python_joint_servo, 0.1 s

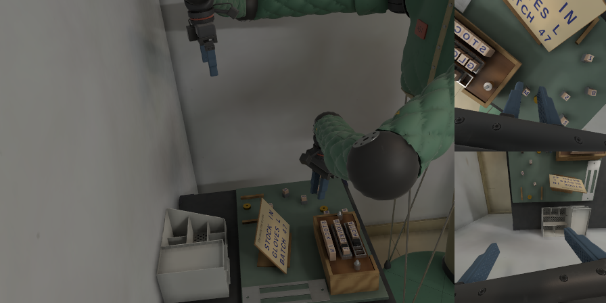R joints 85 38 -67 106 -89 110 -113, 746 -132 528, 0 0 -100, 0 100 0, 110. L joints 82 30 -117 130 52 -78 -56, 509 34 132, 21 6 -98, 25 -97 0, 25. Torso joints 787. Camera 904 1076 961, -12 -85 -51, -97 21 -13
right.servo_j([1.479, 0.664, -1.173, 1.850, -1.555, 1.917, -1.969])
right.gripper.move(0.110)
left.servo_j([1.434, 0.518, -2.046, 2.260, 0.910, -1.367, -0.983])
left.gripper.move(0.025)
torso.move(0.787)

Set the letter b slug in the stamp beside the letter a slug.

left.servo_j([1.474, 0.446, -2.089, 2.207, 0.903, -1.231, -1.339])
